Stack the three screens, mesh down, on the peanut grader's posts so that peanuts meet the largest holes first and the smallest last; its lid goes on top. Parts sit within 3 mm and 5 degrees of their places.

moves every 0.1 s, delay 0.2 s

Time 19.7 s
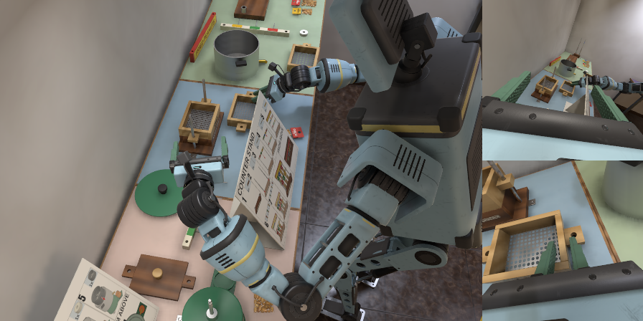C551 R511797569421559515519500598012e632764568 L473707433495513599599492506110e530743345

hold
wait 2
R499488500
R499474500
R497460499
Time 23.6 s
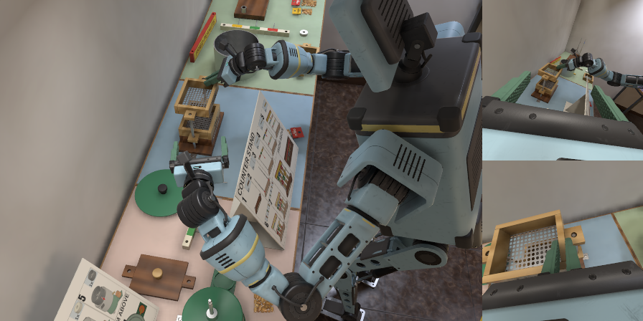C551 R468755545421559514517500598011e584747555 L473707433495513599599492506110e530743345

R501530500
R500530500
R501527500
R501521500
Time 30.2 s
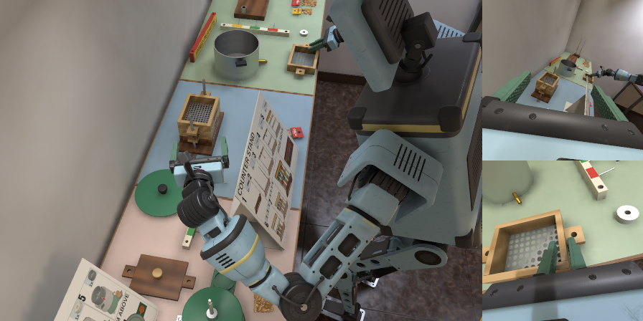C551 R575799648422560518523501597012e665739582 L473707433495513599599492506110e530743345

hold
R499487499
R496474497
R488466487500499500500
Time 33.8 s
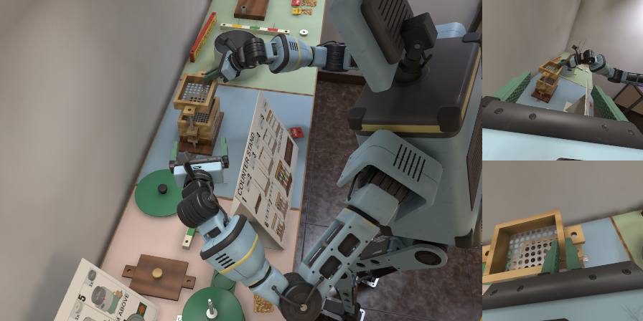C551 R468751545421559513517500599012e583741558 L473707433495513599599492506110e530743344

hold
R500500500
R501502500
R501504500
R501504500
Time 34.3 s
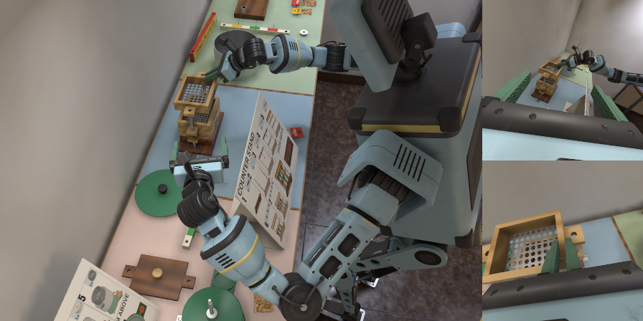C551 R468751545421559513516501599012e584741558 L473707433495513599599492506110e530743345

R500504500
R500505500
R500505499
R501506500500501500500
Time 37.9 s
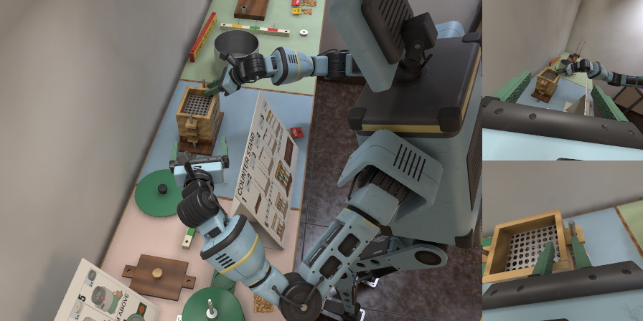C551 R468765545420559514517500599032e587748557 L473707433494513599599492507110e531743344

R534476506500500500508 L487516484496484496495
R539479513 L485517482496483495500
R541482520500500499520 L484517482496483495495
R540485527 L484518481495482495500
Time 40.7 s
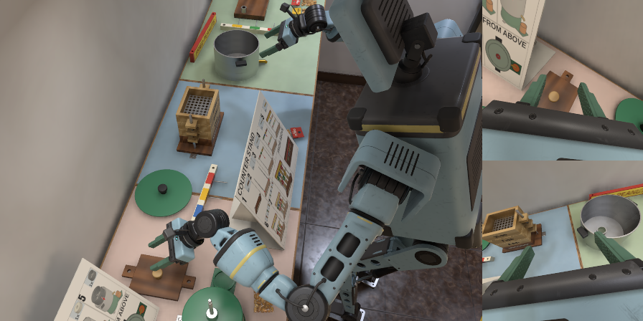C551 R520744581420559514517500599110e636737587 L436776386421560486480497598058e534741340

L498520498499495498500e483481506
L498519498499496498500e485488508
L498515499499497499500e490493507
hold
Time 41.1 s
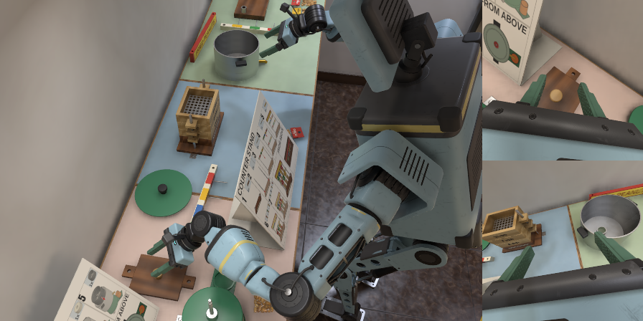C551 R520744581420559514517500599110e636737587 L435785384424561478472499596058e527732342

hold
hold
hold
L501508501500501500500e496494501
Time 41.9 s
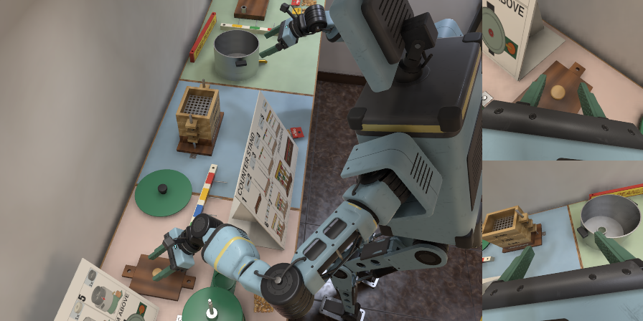C551 R520744580420559514517500599110e636737587 L435792384425561477471500596058e522727345

L500514500e487485511
L501512500e489488510
L500507499e493492507
L500503499500500500500
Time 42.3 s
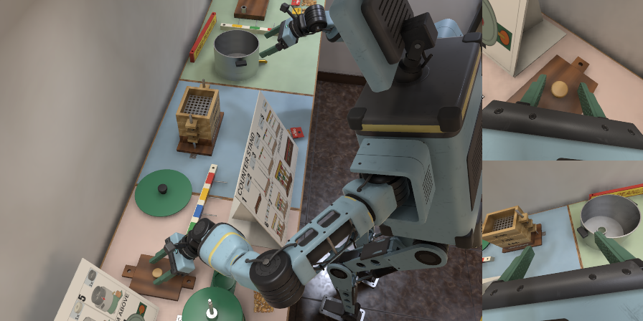C551 R520744581420559514517500599110e636737587 L435798384425562478471499596058e516720349

hold
L501501500500500500460
L500500500500500500460
L500500500500500500460
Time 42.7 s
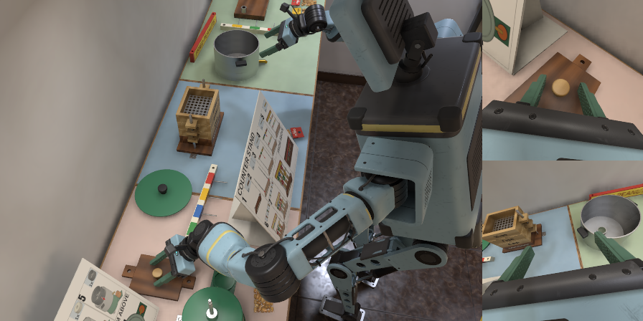C551 R520744580420559514517500599110e636737587 L435800384425562478471499596058e516720350

L500500500500500500462
hold
hold
hold
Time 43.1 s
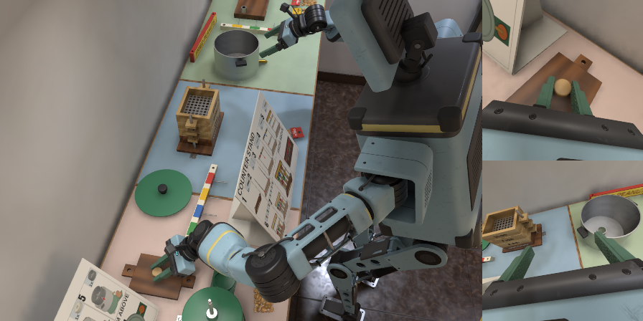C551 R520744581420559514517500599110e636737587 L435800384425562478471499596029e516720350

hold
L500488501
L500473501
L500459501
L501451501499500500500
L501446502499501500500
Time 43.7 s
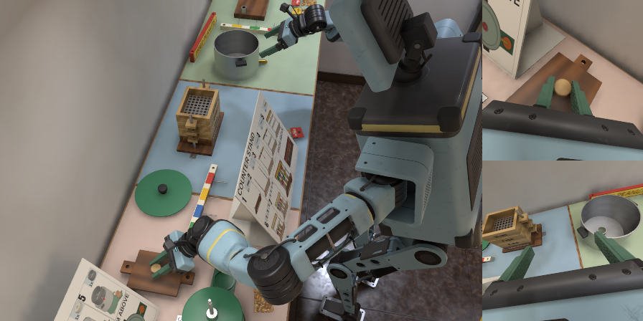C551 R520744581420559514517500599110e636737587 L435790384425562478471499596029e518716346

L500446505e508483489
L500447510500503500500e506484492
L501448516500506500500e505487494
L503452525500510500500e502490498
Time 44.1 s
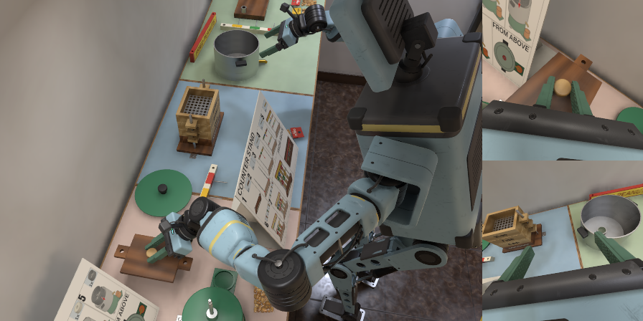C551 R520744581420559514517500599110e636737587 L436766387424562479474500596029e522709341

L504458532500513500500
L504468540500516500500
L504477544500518500500
L505485546500518500500
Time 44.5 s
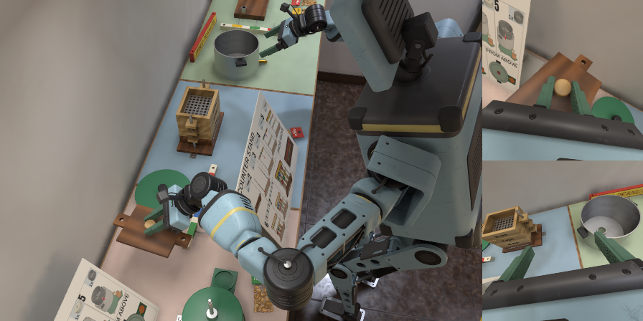C551 R520744581420559514517500599110e636737587 L437748400422562494492500600029e522705341

L507491547500518500500
L509494549500519500500e489495513
L510496550500519500500e489494513
L512497551501519500500e488496516
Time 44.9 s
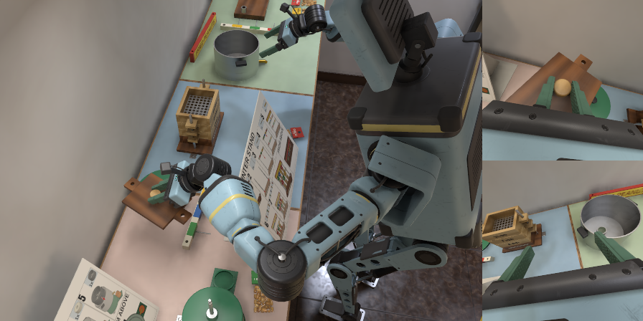C551 R520744580420559514517500599110e636737587 L440743421423562516520500598029e518704345

L514498554501519500500e487497518
L516500555500518500500e485498522
L517502555500517500500e485498524
L518503554500517500500e486499524
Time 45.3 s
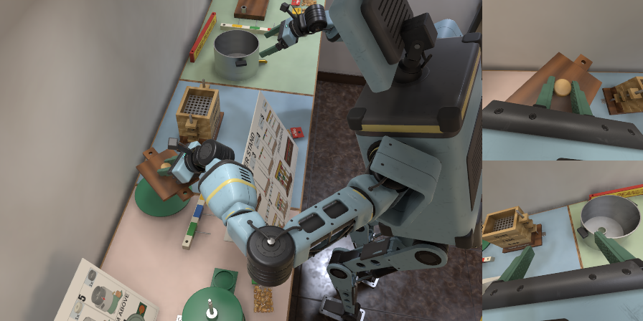C551 R520744580420559514517500599110e636738587 L446743445430562537547500588029e512702354

L519503553500517500500e486499527
L521506553500516500500e486501529
L521504553501515500500e487500531
L521506552500515500500e488500533
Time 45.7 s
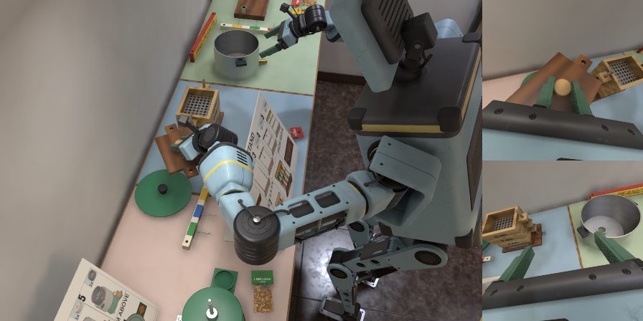C551 R520744580420559514517500599110e636737587 L454744468442561553567500574029e506702366

L521505552500515500500e489501536
L521506552500515500500e491501536
L521506551500515500500e493500537
L522505551500514500500e494500540
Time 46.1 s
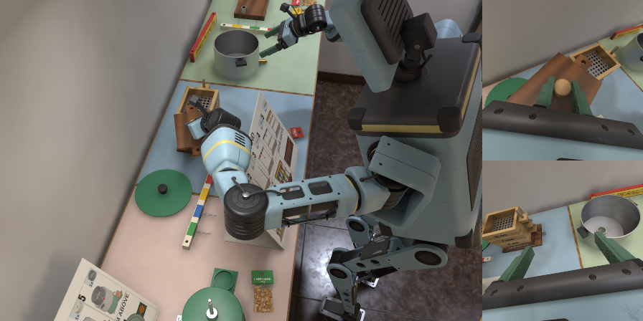C551 R520744580420559514517500599110e636737587 L463747491455562565582500557029e501702381

L521506549500514500500e496500539
L519505543500513500500e498499535
R500498500500500500500 L516501536501511500500e500498530
L512503526500508500500
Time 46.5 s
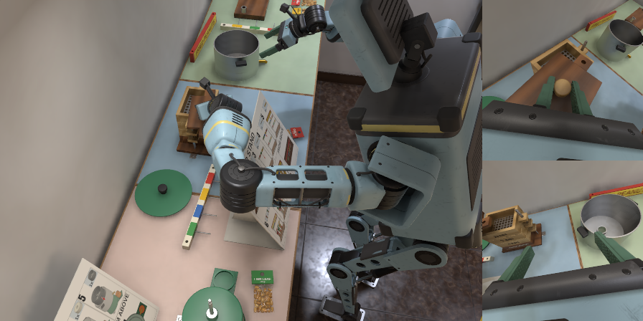C551 R520744581420559514517500599110e636737587 L472749513470561573592500538029e499702398

L508502519500506500500
L504501510
hold
hold
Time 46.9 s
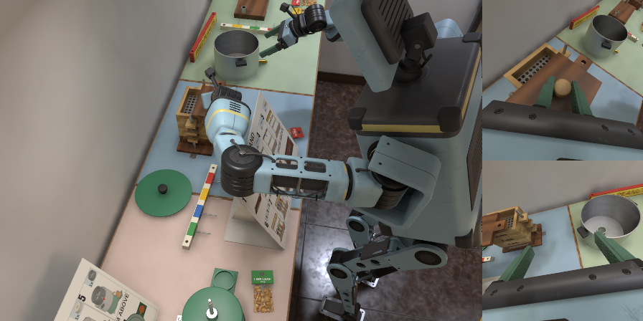C551 R520744581421559514517500599110e636737587 L476750522477561575595500530029e500702406

hold
L490501507
L479501515
L473502520501500499500
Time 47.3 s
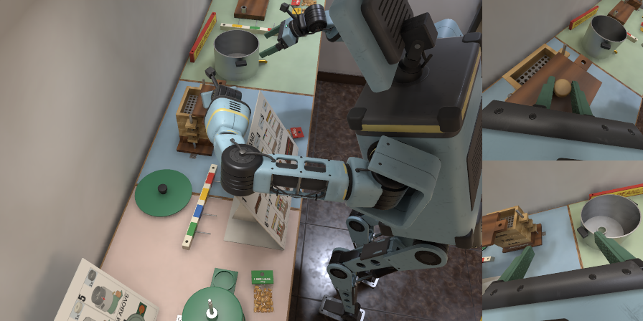C551 R520744580421559514517500599110e636737587 L474750523476561575595500530029e500702408

L471502521
L476501517501501499500
L483500512
L491500505
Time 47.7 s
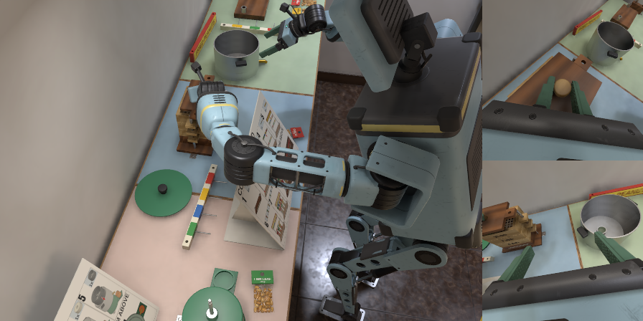C551 R520744581421559514517500599110e636737587 L462751531478561576596498529029e502707419

hold
L499499500
hold
hold
hold
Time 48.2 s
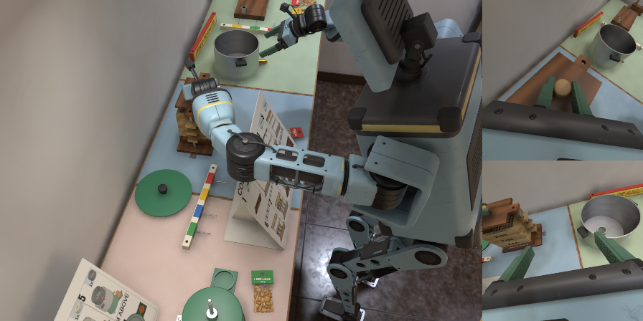C551 R520744580421559514517500599110e636737587 L460751533477561576596499529029e502709421

L500502500501500500500
L499504500
L499505500
L500505500
L501505500
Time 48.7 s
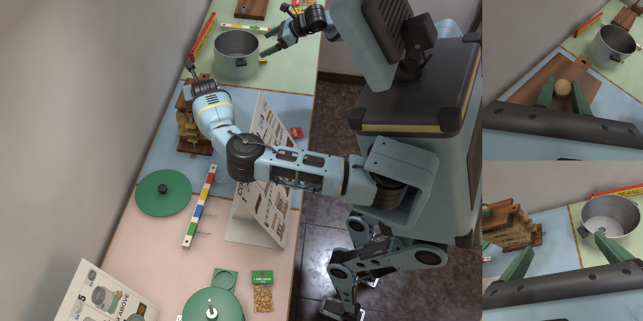C551 R520744580421559514517500599110e636737587 L459752533477560577596498529029e502710421

L501506500
L501507500
L501506501
L501504501
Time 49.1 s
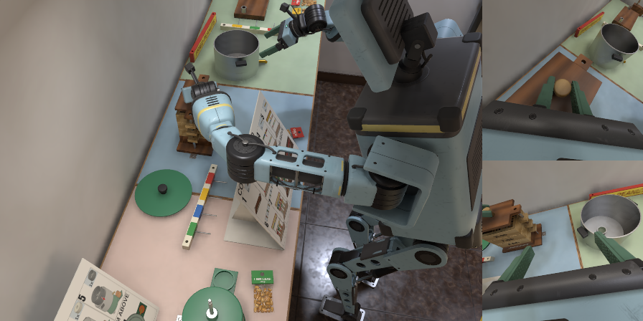C551 R520744580421559514517500599110e636737587 L459755533477560577595498530029e502711421

L501504500
L501505500
L501506501
L501506501
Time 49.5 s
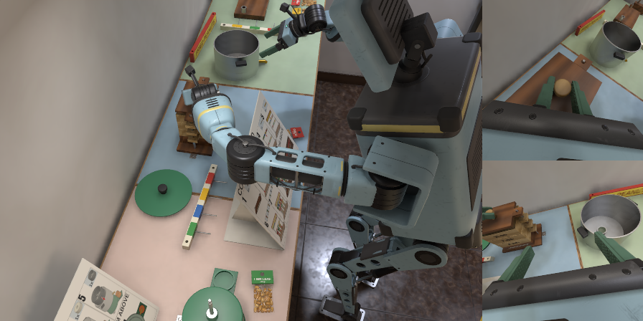C551 R520744580421559514517500599110e636737587 L459757533477560577595498530029e503712422

L501505500
L501503500
hold
hold
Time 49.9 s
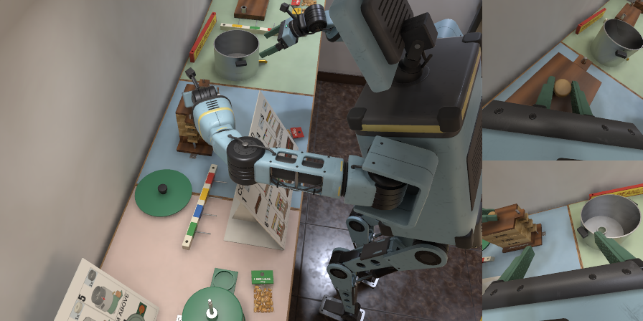C551 R520744580421559514517500599110e636737587 L459759533477560577596499530029e503713422

L500500500500500500500
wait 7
L500500500500500500521
hold
hold
hold
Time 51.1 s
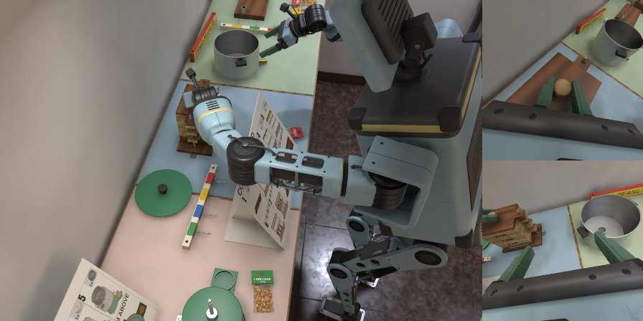C551 R520744580421559514517500599110e636737587 L459759533477560577596499530043e503713422

hold
hold
L501490495500500499500
L503479487500500499512
L504472474
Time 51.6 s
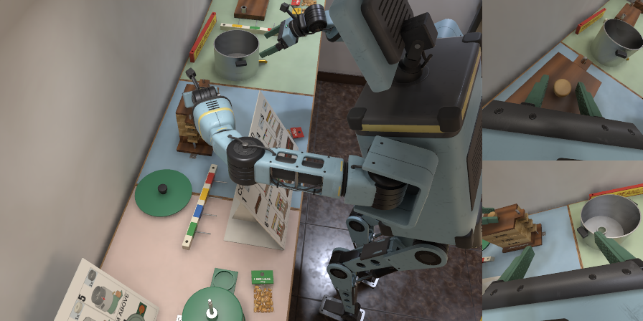C551 R520744581421559513517500599110e636737587 L460758532477560577596498530050e502713421

L505472463500500500524
L504474455
L505477451500500500518
L505479450
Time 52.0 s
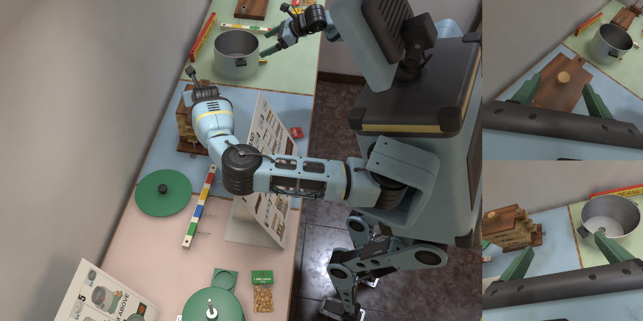C551 R520744580420559513517500599110e636737587 L462746517477560577595498530078e499704403

L505479452500500500513e505487451
L504482457
L504485464499501500505
L503489473
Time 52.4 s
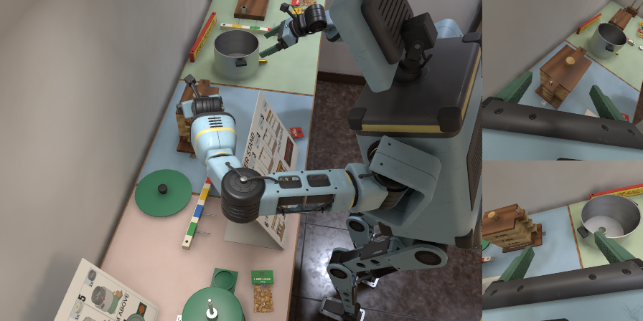C551 R520744580420559513517500599110e636737587 L464737497477559577595498530105e501699382

L502491481
L501496490
hold
hold
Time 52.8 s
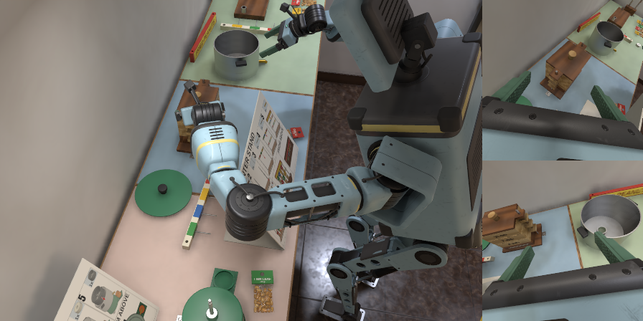C551 R520744580421559513517500599110e636737587 L465733488477560577596498530110e503698374

hold
hold
hold
hold
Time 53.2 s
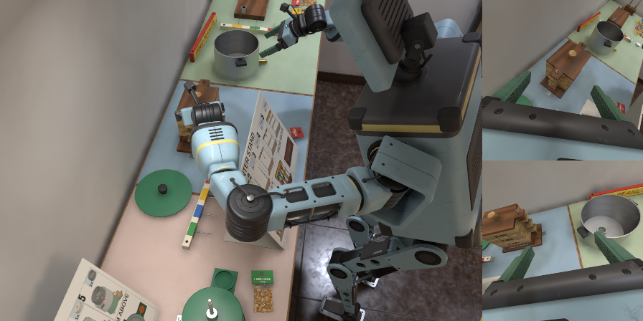C551 R520744581421559514517500599110e636737587 L465733488477560577596498529110e503698374

hold
hold
hold
hold
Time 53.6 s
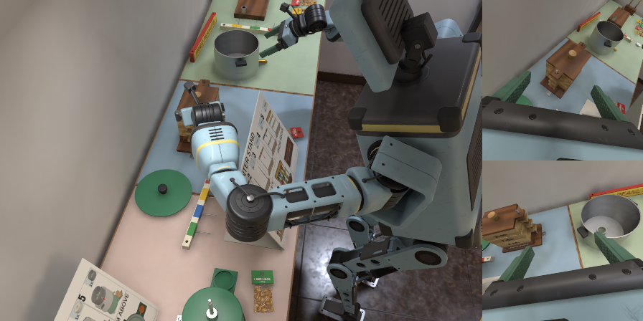C551 R520744580421559514517500599110e636737587 L465733488477560577596498530110e503698374

done
